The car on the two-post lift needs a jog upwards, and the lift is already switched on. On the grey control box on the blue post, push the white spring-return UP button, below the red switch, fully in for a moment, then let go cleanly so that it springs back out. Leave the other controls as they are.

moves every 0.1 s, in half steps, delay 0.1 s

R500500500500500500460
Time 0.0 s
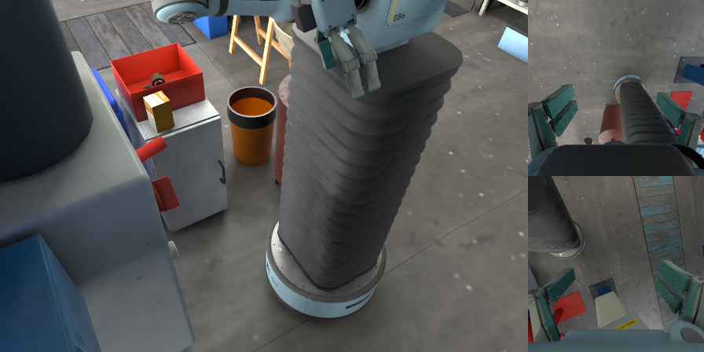C548 R535590387536591481524471407120e467570417 L687605395500600501414500449120e657558445

R498502496501504502460
R495504491503508501460
R490510482504518503460
R484518470506528506460
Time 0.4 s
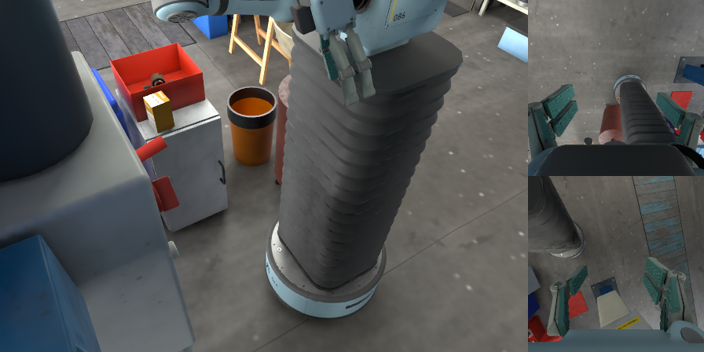C548 R534591385534592481518473405069e467570416 L687605395500600501414500449120e658558445

R478524464508534507460
R475524463507536508460
R474524464506538511465
R472524465504538511500
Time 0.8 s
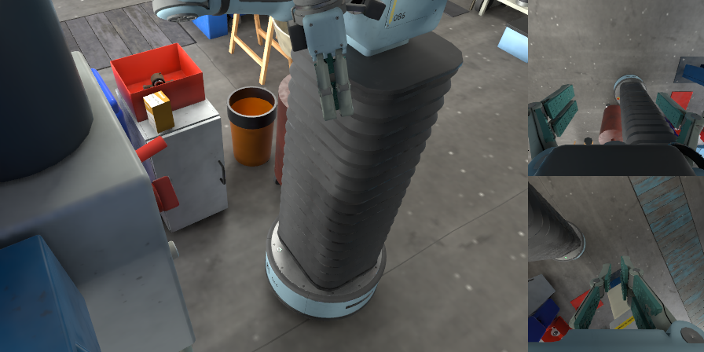C548 R529597377523595479494480402001e468566417 L687605394500600501414500449120e658558445

R470522466502536512500
R468524467500536513500
R466526466500536513500
R463526466499536514500
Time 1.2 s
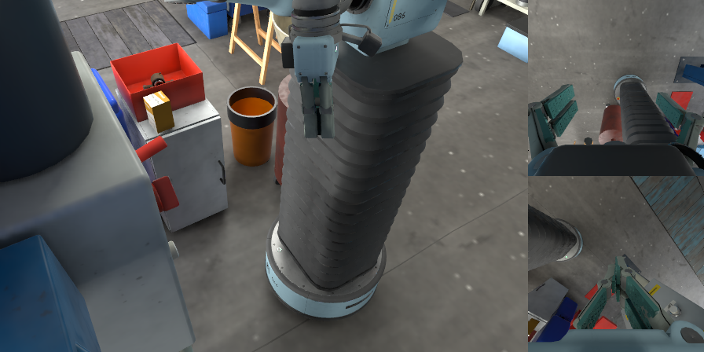C548 R522602369509597478470481406000e470562416 L688605395500600500414500449120e657558445

R460526465497536515500
R459526466495536516500
R459524467493536517500
R458524468494534519500
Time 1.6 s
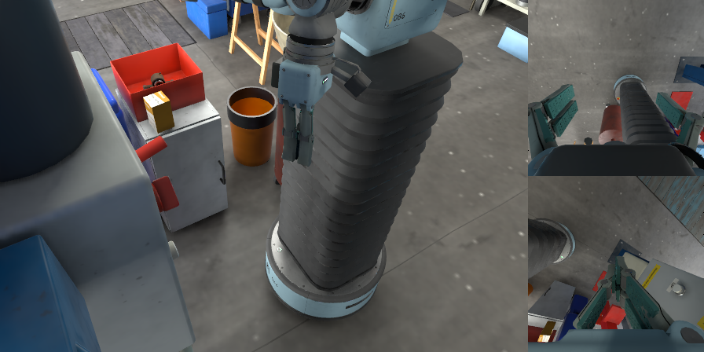C548 R514608362492597476449475417000e472558414 L687605394500600501414500449120e658558445

R456522469493532520500
R454522470491532521500
R453522469489530522500
R453520469486528524500
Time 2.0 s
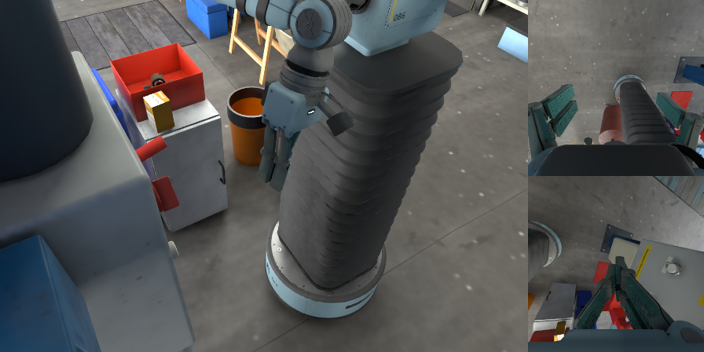C548 R504614355473593475436463432000e477554411 L688605394500600500414500449120e657558445

R452520467484528525500
R452518467484526525500
R452516467482524526500
R454516466480520527500
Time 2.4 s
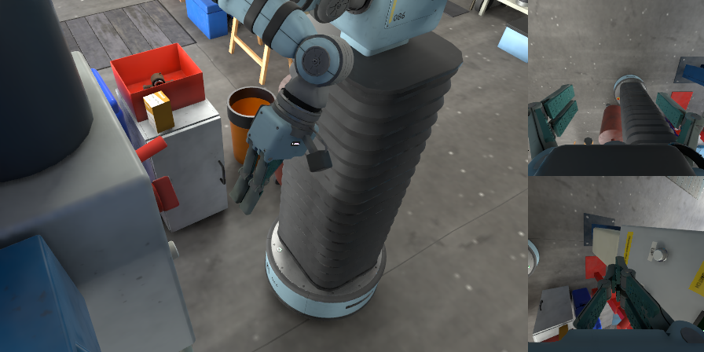C548 R493618347451583473433445451000e483551405 L687605394500600500414500449120e657558445

R458514464478516526500
R459516463476514527500
R468514467478510523500
R479508475485504518500
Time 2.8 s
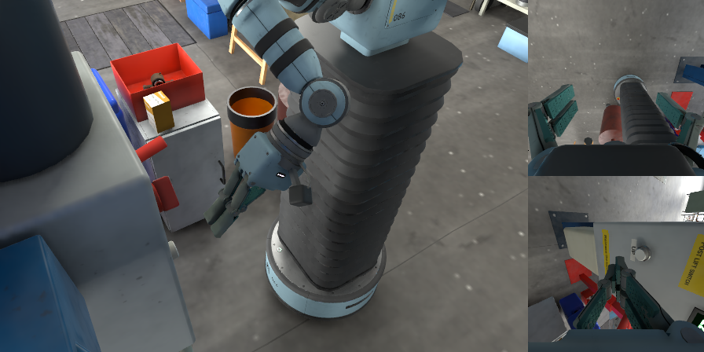C548 R485622340434568468440427468000e491551398 L687605394500600500414500449120e657558445

R491504487491500509500
hold
hold
R500498500498500501500
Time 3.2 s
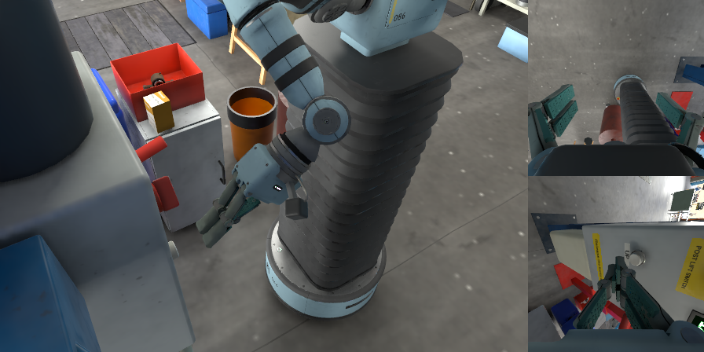C548 R484622338431564466443423471000e492552397 L687605394500600501414500449120e657558445

hold
hold
R498500501
R487500498
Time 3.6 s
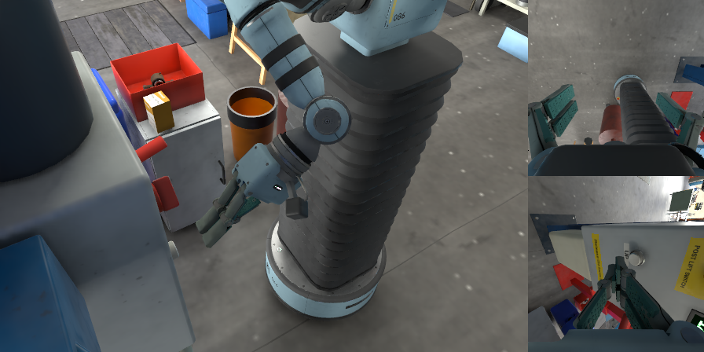C548 R483622338431563465443423471000e492552397 L688605394500600501414500449120e658558445

R476500493
R468500488
R466500487
R470498487
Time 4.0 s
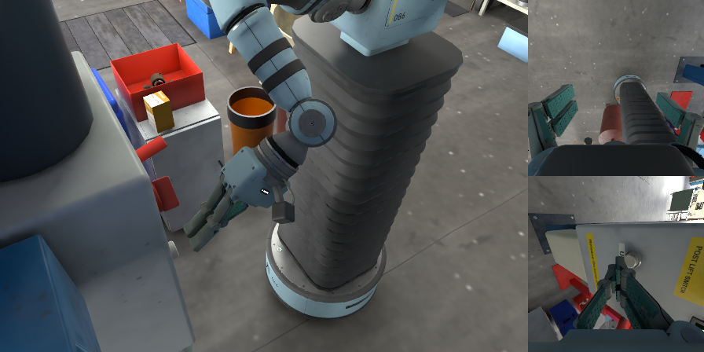C548 R478622336431564466443423471000e489554398 L687605395500600501414500449120e658558445

R475498488
R483498489
R486498492
R490498494
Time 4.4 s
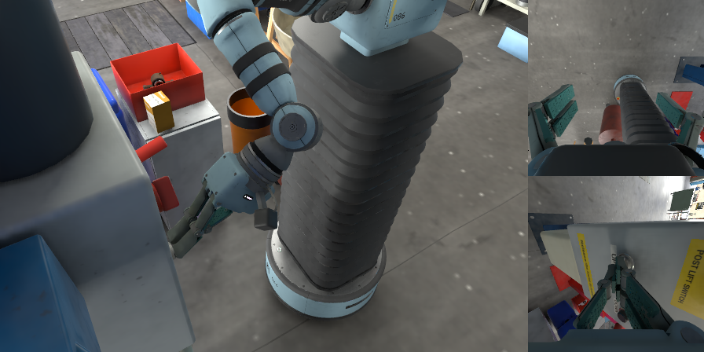C548 R473622333431564466443423471000e485558399 L688605395500600501414500449120e658558445

R490498494
hold
R490500494
L495498498
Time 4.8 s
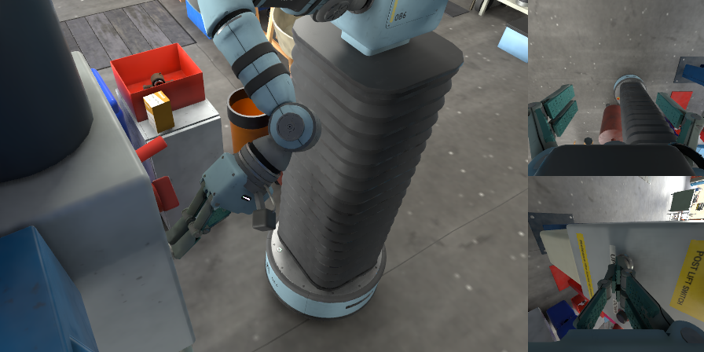C548 R473622333431564466443423470000e485558399 L688605395500600500414500449120e658558445

hold
hold
hold
hold
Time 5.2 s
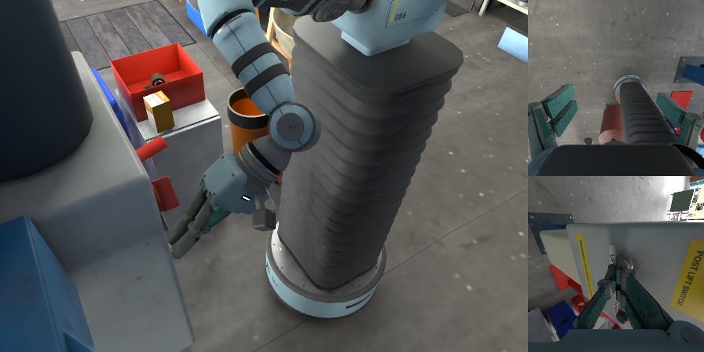C548 R473622333431564465443423471000e485558399 L688605395500600500414500449120e657558445

hold
R510500506
R529500516
R540500524
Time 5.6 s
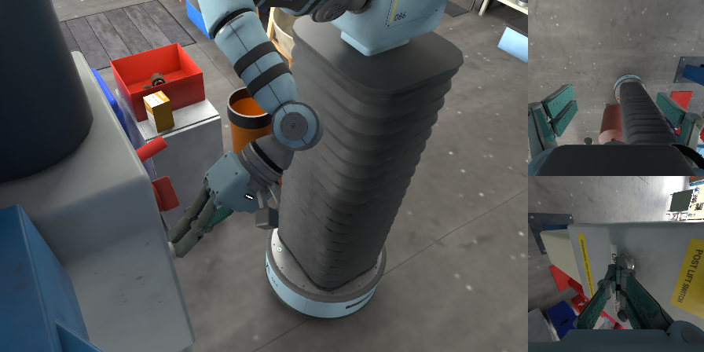C548 R475622334431564465443423471000e485558399 L688605395500600501414500449120e657558445

R543500524
R530498518
R514498508
L500500500
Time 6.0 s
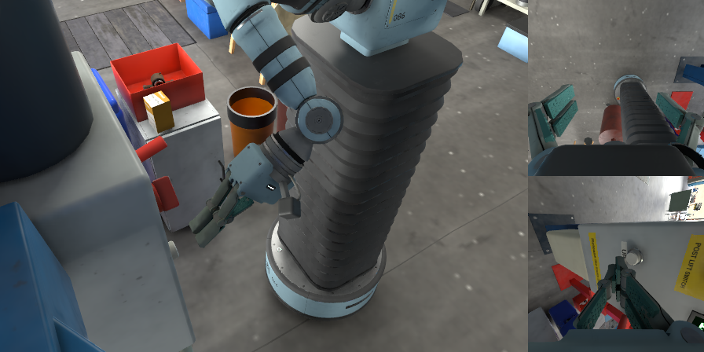C548 R481622338431563465444422471000e489554398 L688605395500600501414500449120e657558445

hold
hold
hold
hold
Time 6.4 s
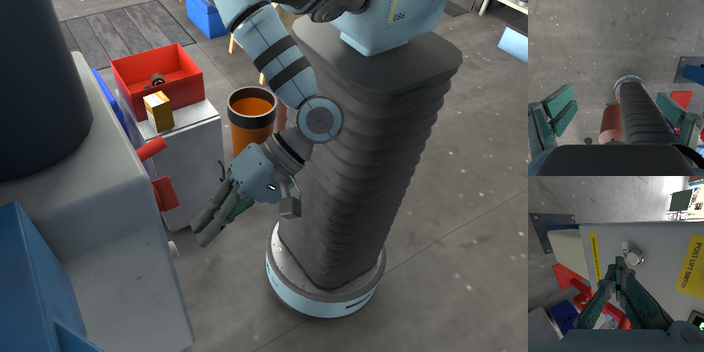C548 R481622338431564465443423471000e490553398 L687605394500600501414500449120e657558445

R503498501
hold
R501498502 L501500502
hold
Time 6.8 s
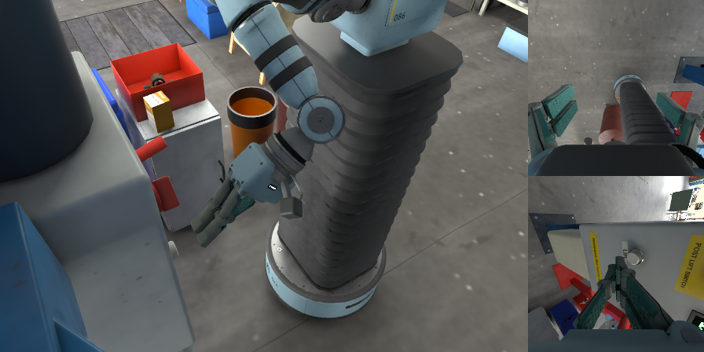C548 R482622338431563465443423471000e490553397 L687605394500600501414500449120e657558445

R500500500
hold
R510500506500500500540
R529498516500500500540
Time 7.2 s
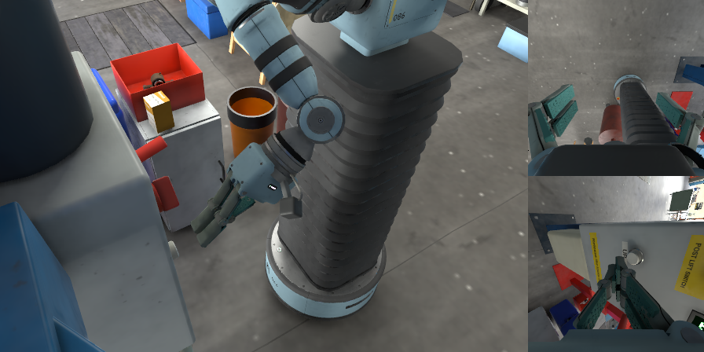C548 R482622338431563465443423471000e491553397 L687605394500600501414500449120e657558445

R547498527500500500540
R560498535500500500540
R564500538502500499540
R558500535501500497540
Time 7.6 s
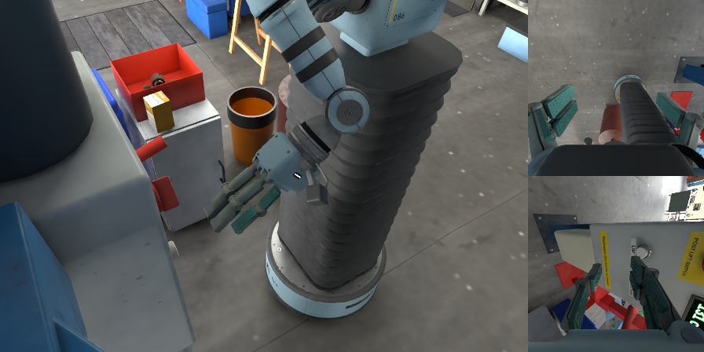C548 R494622345431563465444422472065e501545395 L687605395500600501414500449120e657558445

R545502528501502497540
R528502519502502499539
R515502510
hold
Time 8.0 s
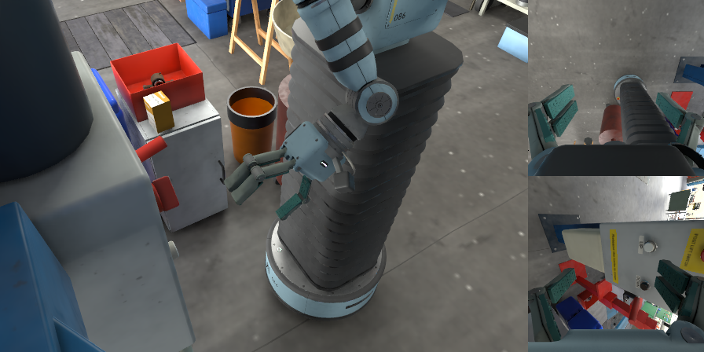C548 R501622349430563465444422472120e510541394 L688605395500600501414500449120e657558445

R500500500501500497500
hold
hold
R501500502
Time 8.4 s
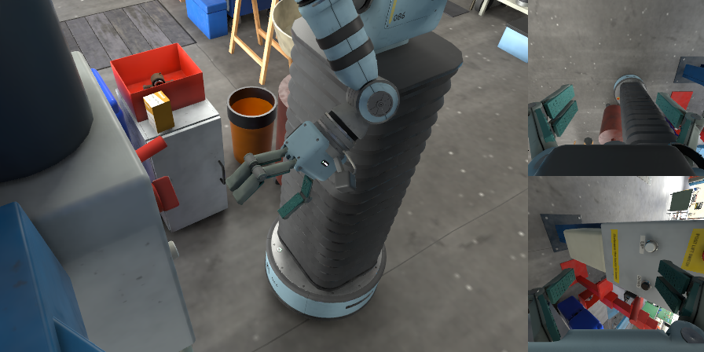C548 R501622349431564465443423472120e510540395 L687605395500600501414500449120e657558445

hold
hold
hold
hold
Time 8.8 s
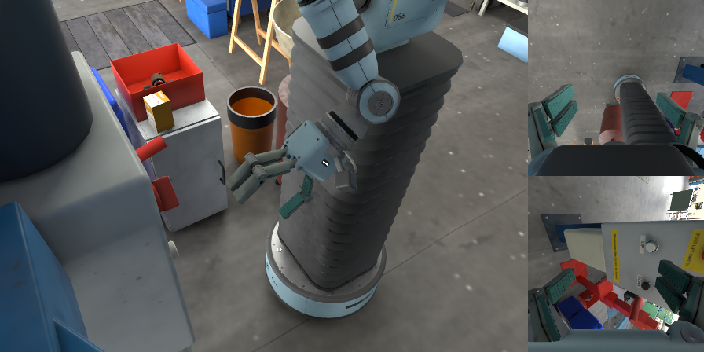C548 R501622349431564465443423472120e510540395 L687605395500600501414500449120e657558445

hold
hold
hold
hold
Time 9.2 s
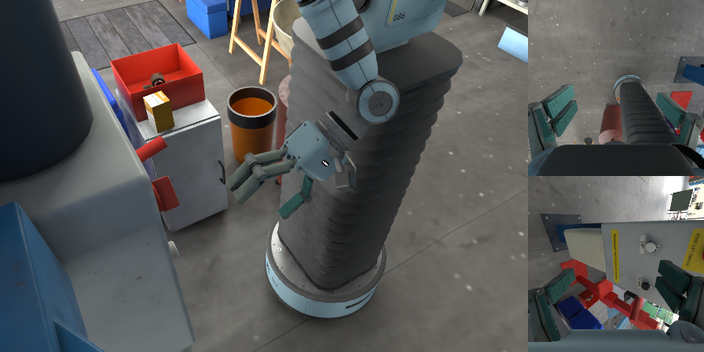C548 R501622349431564465443423472120e510540395 L687605395500600501414500449120e657558445

hold
hold
hold
hold
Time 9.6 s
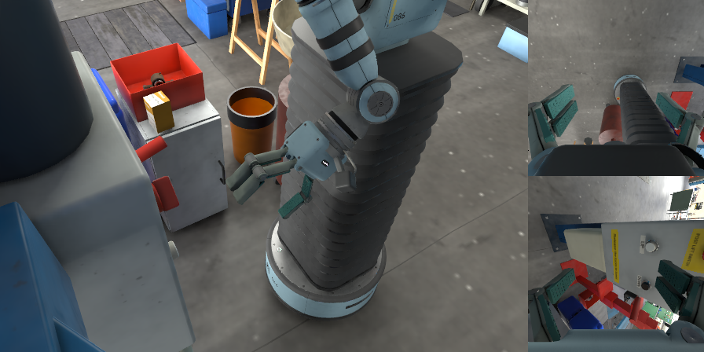C548 R501622349431564465443423472120e510540395 L687605395500600501414500449120e657558445

done
